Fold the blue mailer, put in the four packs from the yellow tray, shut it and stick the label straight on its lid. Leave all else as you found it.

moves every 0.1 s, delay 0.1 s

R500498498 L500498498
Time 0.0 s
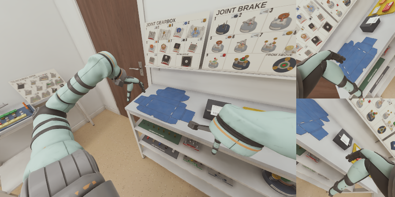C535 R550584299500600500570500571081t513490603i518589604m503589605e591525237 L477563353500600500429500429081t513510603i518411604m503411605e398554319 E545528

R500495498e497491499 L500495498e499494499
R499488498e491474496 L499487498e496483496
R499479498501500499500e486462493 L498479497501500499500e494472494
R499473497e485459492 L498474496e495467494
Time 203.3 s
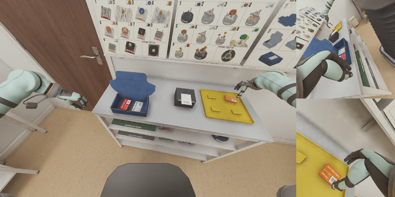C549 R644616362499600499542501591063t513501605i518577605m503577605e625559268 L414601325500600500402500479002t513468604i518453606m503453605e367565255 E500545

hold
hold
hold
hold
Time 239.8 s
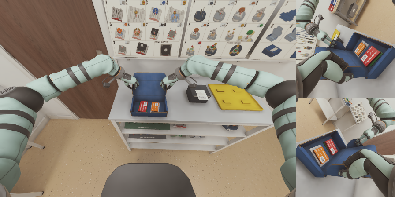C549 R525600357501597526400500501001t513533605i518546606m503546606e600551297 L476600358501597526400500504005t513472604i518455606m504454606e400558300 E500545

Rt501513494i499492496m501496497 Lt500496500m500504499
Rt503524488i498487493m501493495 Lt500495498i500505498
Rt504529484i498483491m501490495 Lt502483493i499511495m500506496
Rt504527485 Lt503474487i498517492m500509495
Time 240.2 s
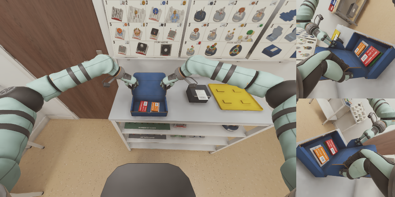C549 R525600357501597526400500501000t512535604i516545605m504546605e600551297 L476600358501597526400500504000t513470605i518459605m504457606e400558300 E500545

Rt504526486m500490495 Lt504471486i498516492m501509495
Lt504470485i497517491m501510495
hold
hold
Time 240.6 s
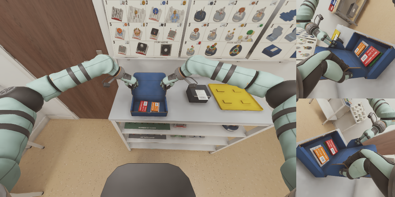C549 R525600357500597526400500501000t513535604i518544605m504545605e601551297 L476600358501597526400500504000t512469604i518461605m507459605e400558300 E500545

hold
R498499496502503501500 L503499496502496499500
R496500493505507502500 L506500492504493498500
R496502488508507502500e510496493 L506502488508493498500
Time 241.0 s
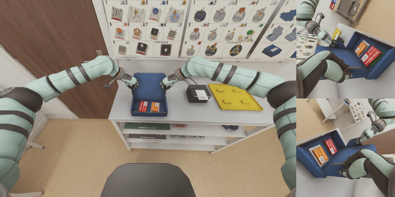C549 R525600356500596528400499505000t513535604i518544605m503545605e601551296 L477600357501596528400501500000t513470604i518461605m507459605e400559299 E500545

R497504484511505501500 L504504485511495498500
R498506483513503501500 L503505483513497498500
R499507484514501501500 L501507484514499499500
R499509484514499500500 L501509484514501500500t505470485
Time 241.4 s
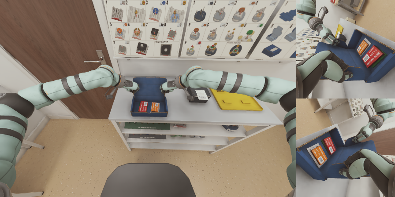C549 R524602351501589545401496511000t513535604i518545605m503544604e607550293 L479602352501590544400504493000t513470604i518460605m506460604e394561295 E500545

R499511485514499499500m501493496 L501510485514501500500
R499512487514500499500 L500512487515500500500
R499513488514500500500 L500513488515500500500
R500515489515500500500 L500514489514500499500
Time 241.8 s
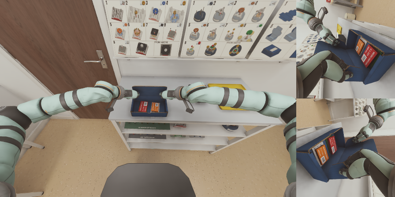C549 R523606346502577563401494510000t514535604i518545605m505543604e611559288 L479606347501577564400506495000t514470604i518460605m506460604e389569289 E500545

R500515490515500500500 L500515490515500500500
R500516492515500499500 L500515492515500500500
R500516493514500499500 L500516493514500500500
R500514495512500500500 L500514494512500500500
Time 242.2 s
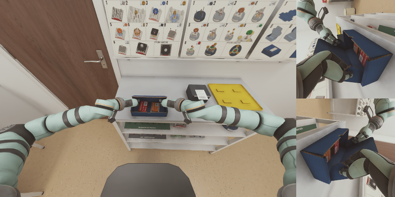C549 R523612342501561579401492508000t514535604i518545605m505543604e613574280 L479612343502561579400508496000t514470604i518460605m506460604e388583281 E500545

R500511496509500500500 L500511496510500500500
R500506498505501499500 L499506498
Ri498482491m499494498 Li497517491m498506497
R500501500
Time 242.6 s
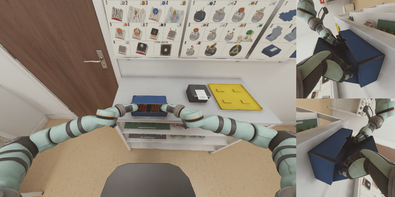C549 R523615341502552586401492507000t514535604i518545605m505543604e612584274 L479615342502552586400508498000t514470604i518460605m506460604e389592273 E500545

R500501500500500500500
Lt505470484m499506497
L500500500500500500500
Lm499505498
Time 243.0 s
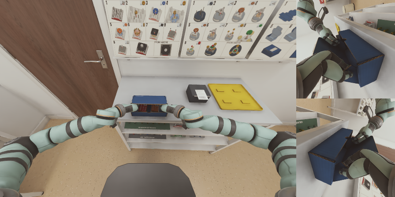C549 R523615341502551586401491507000t514535604i518545605m503543604e612585273 L479615342502551586400508497000t514469604i518459605m504460604e389592273 E500545

hold
Lt503477490i497514493m500504498
Lt501492498i499505498m501502499
Lt500501500i499500500m501500500
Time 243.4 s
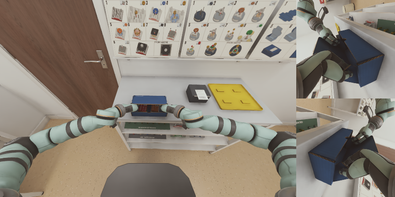C549 R523615341502551586401491507000t514535604i518545605m503543604e612585273 L479615342502551586400508497000t514469604i519459605m503459605e389593273 E500545

Lt500501500i500499501m500499500
Lt500501499i500498500m500498499
Rt501526486i498481490m501494497 Lt500502499i500498500m500497499
Lt500504499i500492500m501492500
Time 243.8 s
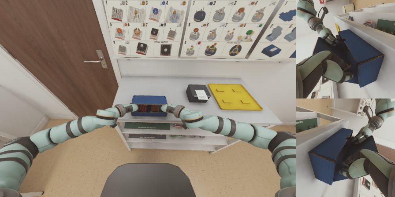C549 R523615341502551586401491507000t514535604i518545605m503544604e612585273 L479616342502552586400508497001t514472604i518458605m504458604e389592273 E500545

Lt499510500i501481500m500488501
Lt499512500i500484499m500487501
Lt499507501i499490500
R500500500 Lt500501500
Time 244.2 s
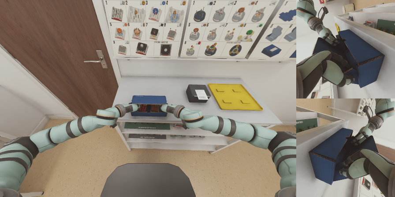C549 R523615341502551586401491507000t513535604i518545605m504544605e612585273 L479616342502552586400508497025t513482604i519443605m504445605e389592273 E500545

Lt500496500
Li500501500
hold
hold
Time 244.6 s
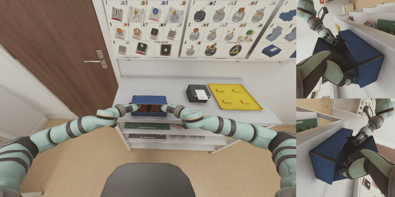C549 R523615341502551586401491507000t513535604i518545605m504544605e612585273 L479616342502552586400508497025t513480604i518442606m504443605e389592273 E500545

L499497492501500501500
L497495485502501501500
L494494480503501501500
L489493477502501501500
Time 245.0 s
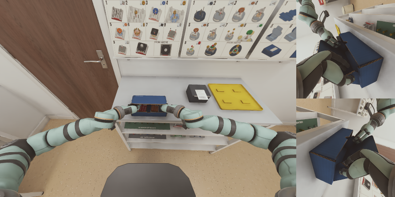C549 R523615341502551586401491507000t513535604i518545605m504544605e612585273 L478614337502550587400507498024t513479604i518442606m504443605e388593271 E500545

L474491483496501501500
L462490491491500501500
L462491495490500500500
L470492497491500500500
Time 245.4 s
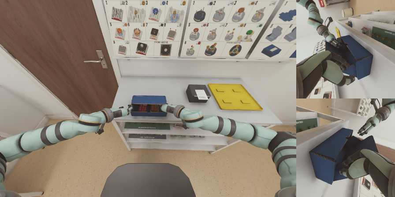C549 R523615341502551586401491507000t513535604i518545605m504544605e612585273 L465611331502556583400506499024t513479604i518442606m504443605e377583265 E500545

L483495499495500500500
hold
hold
hold
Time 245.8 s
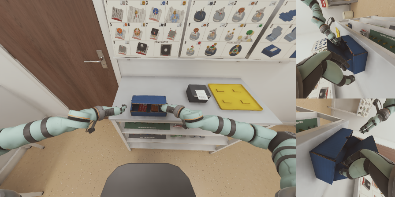C549 R523615341502551586401492507000t513535604i518545605m504544605e612585273 L459610331502561579400506499024t513479604i518442606m504443605e372572263 E500545

hold
hold
L498495503496498499500t500506500i500494500m500494500
L497491507492496497500t500511500i500488500m500488500
L496489510489494495500t500516500i500484499m500484500
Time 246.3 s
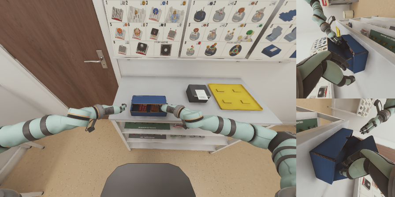C549 R523615341502551586401492507000t513535604i518545605m504544605e612585273 L459609332501565576400507496030t513482604i518439606m504440605e372571264 E500545

L495487513487492495500t500518500i500483499m500482500
Rt503526486 L494486514486492495500t500518500i500482500m500482500
L494486514485492494500t500516499i500485499m500484500
L494486514485492494500i500492499
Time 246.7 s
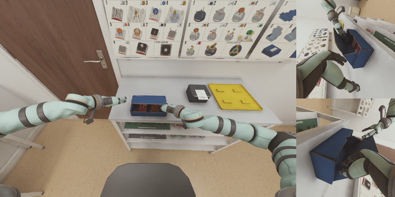C549 R523615341502551586401492507000t513535604i518545605m504544605e612585273 L456605337499579562402513482074t513503605i518416606m504418606e372562269 E500545

L495486514486492495500t500505499i500497499
L498487515486491496500
L501489515486491498500
L506491515485492500500
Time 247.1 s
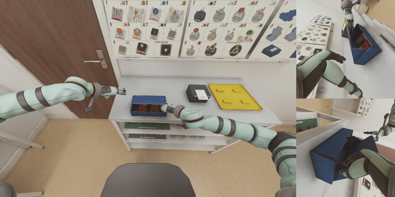C549 R523615341502551586401492507000t513535604i518545605m504544605e612585273 L455600344498591542407514466081t513510603i518411604m504411605e374555275 E500545

L509493516485492502500
L513494515486491504500
L516496514486491505500
L517498515486492506500
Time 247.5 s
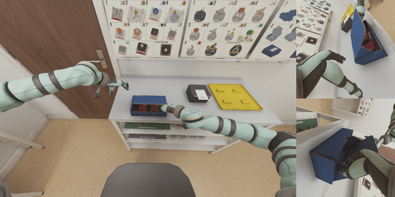C549 R523615341502551586401492507000t513535604i518545605m504544605e612585273 L459598350490598519412500453081t513510603i518411604m504410605e383552286 E500545

L517498515487493507500
L519498514487492507500
L522500513487492506500
L529505510488493505500
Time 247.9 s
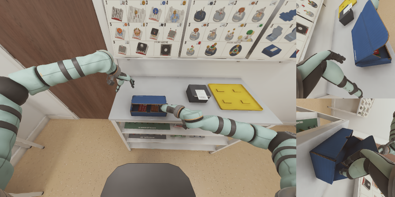C549 R523615340502551586401492507000t513535604i518545605m504544605e612585273 L467598356479598496419480444081t513510603i518411604m504410605e397548299 E500545

L537510506490494505500
L541515499
L541519493
L531520493
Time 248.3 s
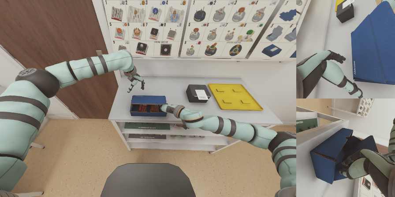C549 R523616340502551586401491507000t513535604i518545605m504545605e612585272 L483604357474595482424469442081t513510603i518411604m504410605e416549308 E500545

L518519495e516509504
L508517496500500500500
L502513498
L500508498499500501500
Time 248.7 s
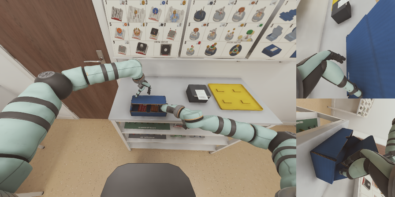C549 R523615340502551586401491507000t513535604i519545605m504545605e612585273 L491612355474595482425468442081t513510603i518411604m504410605e423552310 E500545

L499505498498500502500
hold
hold
Lt501498501
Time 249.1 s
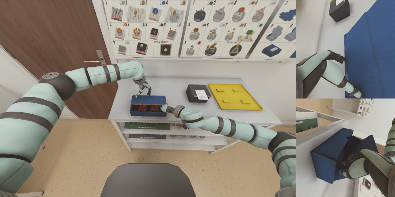C549 R523616340502551586401492507000t513535604i518545605m504545605e612585273 L491614355472594480425466443081t512512603i518410604m504410605e425554311 E500545

Rt503520491i498486493m499494498
Rt501507497i499495498m500498499 Lt502497501
Rt500499500i501500500m500501500
Rt500499500i501501500m501501500 L499501498i501501500
Rt500499500i501502500m501502500 Lt502497501
Rt500498500i500502500m500502500
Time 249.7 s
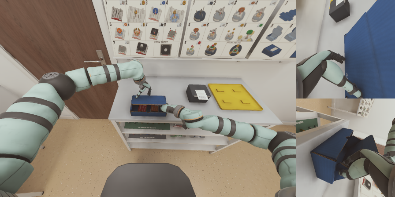C549 R523616340502551586401492507001t513533604i519546605m504546605e612585273 L491614355472594481425466443081t512512603i518410604m504410605e425554311 E500545

Rt500494500i500506500m500506500 Lt503497502
Rt500488500i500510500m500510500
Rt500490500i499509500m499509500 Lt503496501i501502501
Lt502496501
